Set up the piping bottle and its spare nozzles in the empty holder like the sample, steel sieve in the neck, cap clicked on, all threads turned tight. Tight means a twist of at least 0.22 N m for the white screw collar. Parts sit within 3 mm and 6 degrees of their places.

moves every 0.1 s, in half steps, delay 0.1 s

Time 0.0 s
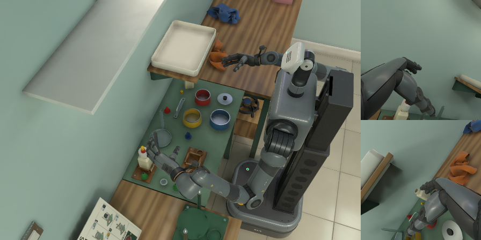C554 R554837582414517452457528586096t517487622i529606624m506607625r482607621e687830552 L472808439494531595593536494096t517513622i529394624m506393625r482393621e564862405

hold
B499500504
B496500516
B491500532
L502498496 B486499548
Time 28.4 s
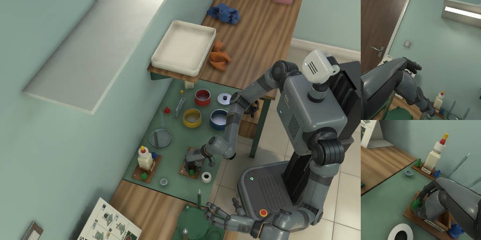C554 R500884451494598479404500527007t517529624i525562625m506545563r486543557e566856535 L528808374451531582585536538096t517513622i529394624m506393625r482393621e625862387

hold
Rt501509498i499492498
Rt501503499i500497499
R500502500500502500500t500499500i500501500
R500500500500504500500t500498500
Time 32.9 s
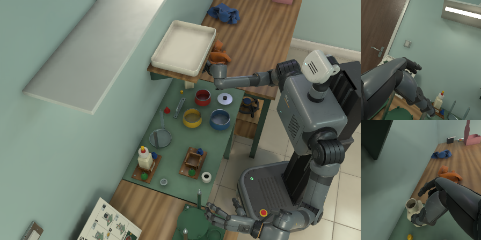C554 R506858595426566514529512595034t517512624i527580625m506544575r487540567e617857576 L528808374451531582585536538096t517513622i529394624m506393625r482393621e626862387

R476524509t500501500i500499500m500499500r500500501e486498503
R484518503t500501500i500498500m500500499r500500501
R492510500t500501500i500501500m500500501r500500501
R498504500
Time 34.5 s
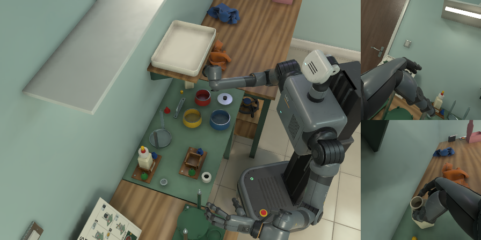C554 R501863597426566514529512595019t517521624i526570625m506544574r487540566e613857577 L528808374451531582585536538096t517513622i529394623m506393625r482393621e625862387

Rm500500497r500500497
Rt504526492i498476491m500500497r500500497
R500502502i498475491m500500497r500500497
Rt505525493m500500497r500500497
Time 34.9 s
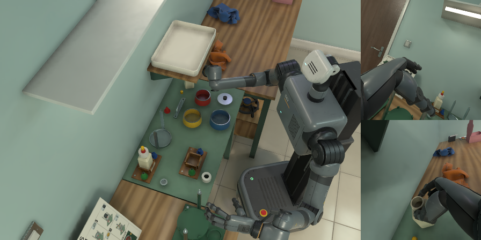C554 R501863597426566514529512595016t515523623i526569625m506544570r487540562e613857577 L528808374451531582585536538096t517513622i529394624m506393625r482393621e625862387

hold
R500498500m500500497r500501497
R500486496502498500500
R501472488502494502500m500500497
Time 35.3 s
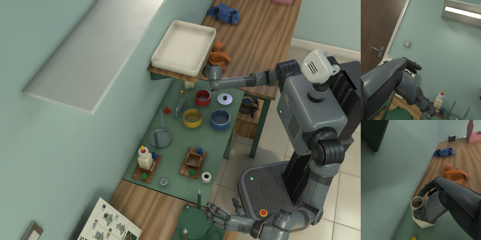C554 R501862597426566514528512595016t515523623i526569625m506544566r487541558e613857577 L528808374451531582585536538096t517513622i529394624m506393625r482393621e626862387

R502460464506488506500r500501499
R503456438510482509500e510496507
R502462418512478509500m500501498r500501499e510496507
R501468404512476509500e506498502
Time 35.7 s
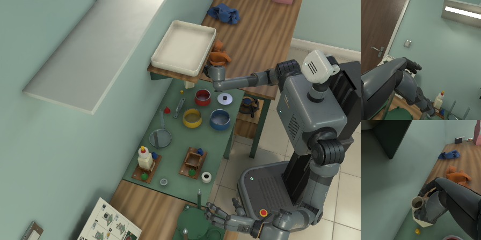C554 R501854587422562509518508598016t515523623i526569625m506544565r487542557e615856577 L528808374451531582585536538096t517513622i529394624m506393625r482393621e625862387

R499476398510476509500
R499480400506478506500e490502497
R495478400504478502500e474502497
R493476400502478500500e460506492
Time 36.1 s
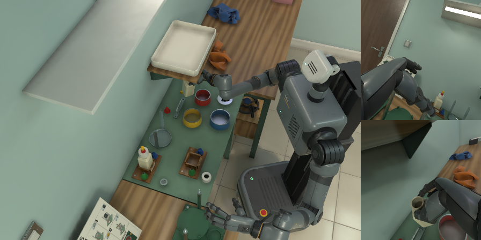C554 R501848562418558498499501600017t515523623i526569625m506545563r486542557e612857577 L528808374451531582585536538096t517513622i529394624m506393625r482393621e625862387

R491478399500478496500t507525493e451510485
R491480399498480494500e443510479
R491480397496480494500e441510471
R491484397494478494500e442510465
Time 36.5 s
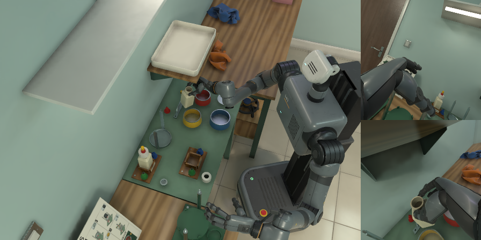C554 R499844540421560486484502599017t516523623i526569625m506545563r486542557e600859572 L528808374451531581585536538096t517513622i529394624m506393625r482393621e625862387

R493490400494478494500e448510465
R497496398496478494500e452508461
R499500398498478496500e458506462
R501504398498476496500e462506462
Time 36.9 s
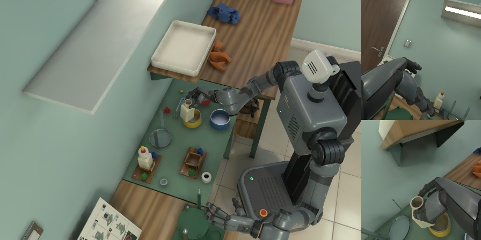C554 R499843517427563472469506595017t516523623i526569625m506545563r486542557e590861564 L528808374451531581585536538096t517513622i529394624m506393625r482393621e626862387

R505506398498476496500e466506462
R505506398498476496500e470504462
R507506398498474496500e472502460
R509506398498474496500e474504461
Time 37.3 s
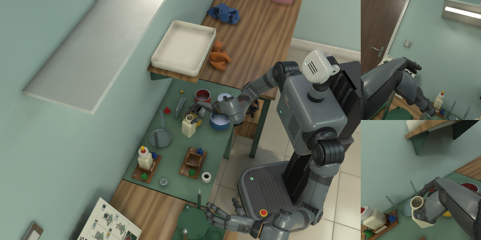C554 R501844494435565459452508588017t516523623i526569625m506545563r486542557e582861555 L528808374451531581585536538096t517513622i529394624m506393625r482393621e626862387

R509508400498472496500e474502461
R509508404498474496500e478500463
R508508416496476498500e484500469
R507510434496480498500e489500477
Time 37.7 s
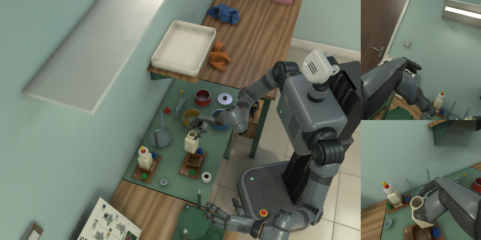C554 R503846473446566447437510577017t517523623i526569625m506545563r486542557e577861546 L528808374451531581585536538096t517513622i529394624m506393625r482393621e625862387

R504514458498486498500
R503514476500490498500
R501510490
R500504498
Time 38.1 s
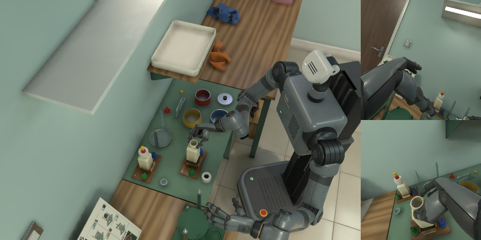C554 R504849466451566443431511572017t517523623i526569625m506545563r486542557e577862545 L528808374451531582585536538096t517513622i529394624m506393625r482393621e625862387

hold
hold
hold
hold
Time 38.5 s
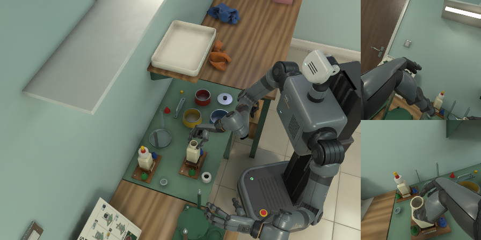C554 R504849466451566443432511572017t517523623i526569625m506545563r486542557e577862545 L528808374451531582585536538096t517513622i529394624m506393625r482393621e625862387

hold
R498512500498496498500
R496522500496494498500
R496522502
R498520502
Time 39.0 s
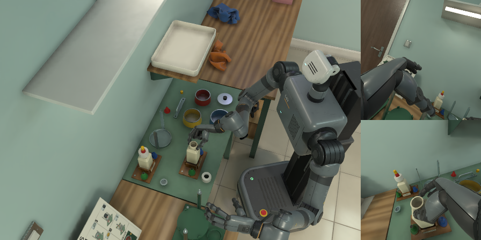C554 R504851466453566441430513570017t517523623i526569625m506545563r486542557e578862546 L528808374451531582585536538096t517513622i529394624m506393625r482393621e625862387

R500520500
R502520500
R502520500
R500520500e504498508
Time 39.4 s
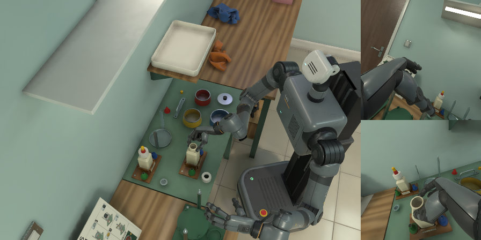C554 R503856466453565441430513570017t517523623i526569625m506545563r486542557e581863547 L528808374451531582585536538096t517513622i529394623m506393625r482393621e625862387

R500520500
R500518500
R500512500
hold
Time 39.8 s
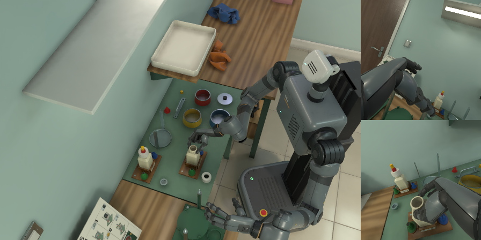C554 R503860466453565441430513570017t517523623i526569625m506545563r486542557e582863549 L528808374451531582585536538096t517513622i529394624m506393625r482393621e625862387

hold
Rt503513497i499487496
R500502500500498498500t499500500i500499500
R500500500500496498500t500499500i500501500
R500498500t500499500i500501500
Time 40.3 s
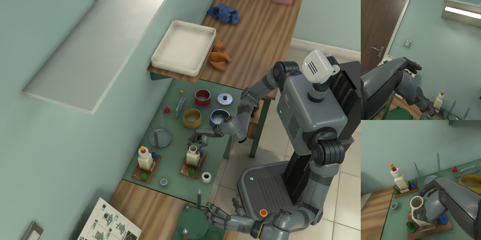C554 R503860466454566440429514569019t517521624i526570625m506545563r486542557e582863549 L528808374451531582585536538096t517513622i529394624m506393625r482393621e626862387

R502488504502498500500t500499500i500502500
R504478506t500498500i500502500
R502464504502500498500t500491500i501509500m500499504r500499504
R492456498506500496500t500489500i501511500m500498507r500498506
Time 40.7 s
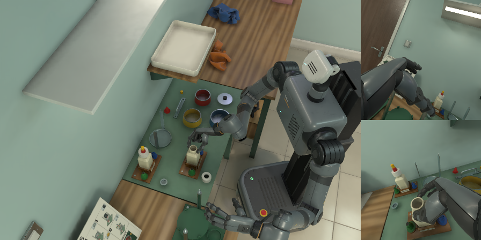C554 R504858467455567440428513569023t517519624i526573625m506545563r486542557e581863549 L528808374451531582585536538096t517513622i529394624m506393625r482393621e625862387

R463460478513500491500m500499509r500498507e436476455
R432476456519500487500t500496500r500499505e415462434
R419496444521500485500i500501500m500501505r500500504e420456424
R419516440521500485500e434454426
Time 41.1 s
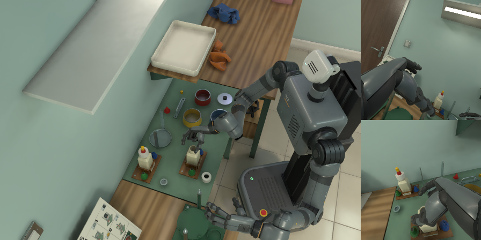C554 R494851461460575448429511570037t516510624i527583625m506543572r487540564e566856536 L528808374451531581585536538096t517513622i529394624m506393625r482393621e625862387

R431540440517500487500r500500502e451460433
R445560443515500491500e461460450
R460578452512500493500e468464468
R474584463512500493500e471466478
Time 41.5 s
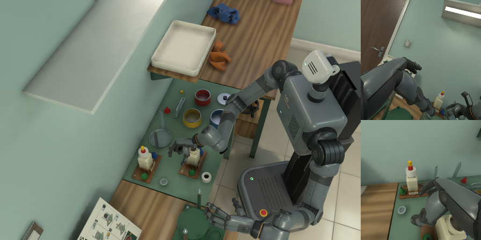C554 R481861449467585458430508571037t516509624i527583625m506544574r487540567e556847524 L528808374451531581585536538096t517513622i529394624m506393625r482393621e626862387

R483580475508502494500e485480481
R487566483506502496500e497492478
R489546487504500498500
R491526489
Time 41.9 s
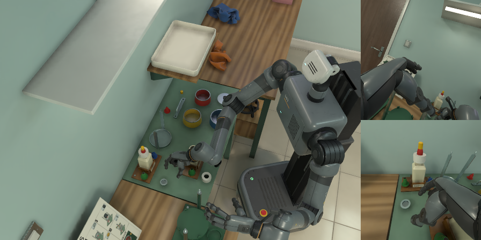C554 R477877444471589464431506572037t516509624i527583625m506544574r487540567e555844519 L528808374451531581585536538096t517513622i529394624m506393625r482393621e626862387

R494514496
R496506500
R498502500
hold
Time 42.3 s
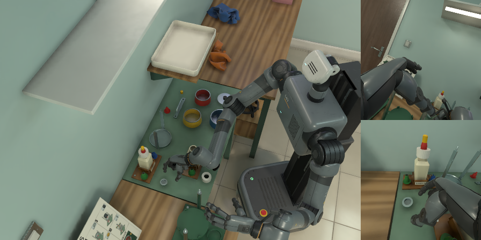C554 R476879443470589464431506572037t516509624i527583625m506544574r487540567e555843518 L528808374451531582585536538096t517513622i529394624m506393625r482393621e625862387

hold
hold
R480506493t500504500i499496500
R463516486
R461528482
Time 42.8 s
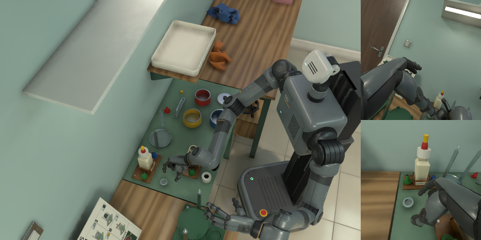C554 R473880441471589464431506572035t517511624i527581625m506544574r487540567e554841515 L528808375451531582585536538096t517513622i529394624m506393625r482393621e625862387

R471536482t501505500i500494500r500500499
R483532487t501500500i500499500r500501500
R492524494t500504500i499495500r500500499
R498514498t499499500i500502500r500500501
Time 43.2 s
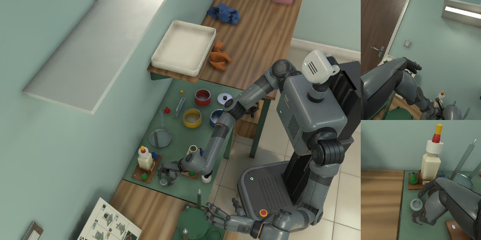C554 R467887438471589464431506572029t517515624i526577625m506544574r487541566e554839508 L528808374451531582585536538096t517513622i529394624m506393625r482393621e625862387

R500506498
Rt500498500
R500500500i500502500
hold
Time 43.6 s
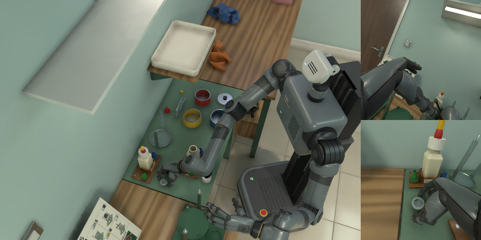C554 R467888438470589464431506572031t517514624i526579625m506544574r487540567e555839508 L528808374451531582585536538096t517513622i529394624m506393625r482393621e625862387

hold
R500500502t500503500i500497500
R500498504t500509500i499492500
Rt500512500i499488500
Rt500502500i500498500r500500499
Rt501506499i500495499m500500499r500500498
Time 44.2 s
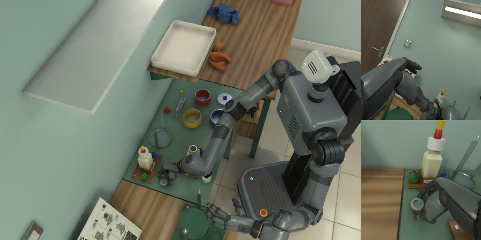C554 R467888438470589464431506572019t517522624i526571625m506544574r487540567e555840508 L528808374451531582585536538096t517513622i529394624m506393625r482393621e625862387

R500498500t501510498i499491498m500500497r500500497
R502486502500498500500t501512497i499488497r500500497
R504470504500496500500t501511498m500500497r500500497
R511450513500488500500t502511498i499489497m500500497r500500497e486502543
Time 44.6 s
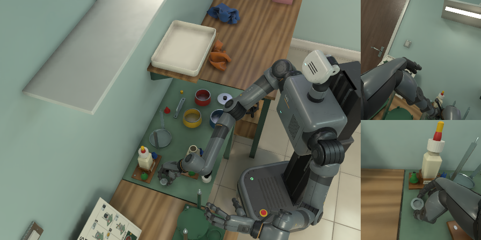C554 R468885439471589464430506571017t516523623i526570625m506544571r487540563e554840510 L528808374451531582585536538096t517513622i529394623m506393625r482393621e625862387

R521434525500480500500m500500497r500500497
R530432540500472500500m500500497r500500497
R538434548500466500500
R541432552500464500500m500500497r500501497
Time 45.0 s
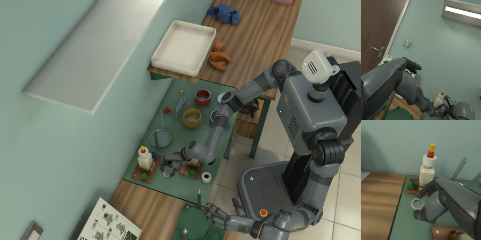C554 R474871446478588459418506556017t516523623i526569624m506544568r487540560e552842528 L528808374451531582586536538096t517513622i529394623m506393625r482393621e625862387

R541428552500464500500e503498590
R543426552500464498500e504490586
R545428554502464498500m500501497r500501499e508488583
R549434557502464500500e516490581
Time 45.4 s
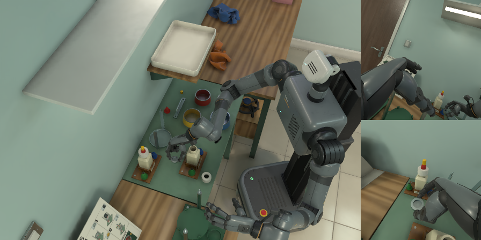C554 R483856457490589455406506533017t516523623i526569624m506544565r487542558e554842546 L528808374451531582586536538096t517513622i529394624m506393625r482393621e625862387

R553444557500464500500e522490579
R557462555500464498500e530492578
R557476551500466498500e534494572
R550492543500470500500e537496562
